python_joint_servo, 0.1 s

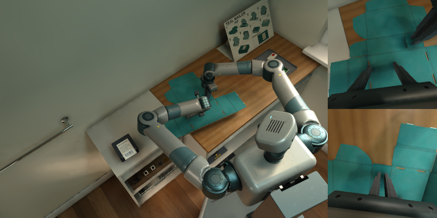R joints 88 19 -98 78 -90 81 -32, 685 -76 24, 0 0 -100, -100 -2 0, 14. L joints 89 24 -105 114 -119 78 -84, 599 60 18, 36 0 -93, 1 -100 0, 80. Torso joints 686. Base. Camera -188 477 1455, 53 -15 -84, -39 -92 -9
right.servo_j([1.529, 0.325, -1.715, 1.358, -1.576, 1.407, -0.552])
right.gripper.move(0.014)
left.servo_j([1.546, 0.420, -1.830, 1.983, -2.085, 1.358, -1.464])
left.gripper.move(0.080)
torso.move(0.686)
base.move(0.000, 0.000, 0.000)

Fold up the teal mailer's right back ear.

right.servo_j([1.552, 0.338, -1.704, 1.365, -1.558, 1.430, -0.613])
left.servo_j([1.524, 0.421, -1.843, 1.969, -2.089, 1.335, -1.482])
torso.move(0.685)
